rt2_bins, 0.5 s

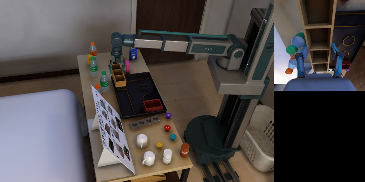R 789 91 145, 0 0 -100, -97 -25 0, 65. Base. Camera 703 1532 1225, -3 -75 -66, -100 0 4

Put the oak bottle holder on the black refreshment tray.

0 100 207 99 128 128 128 107 128 128 128
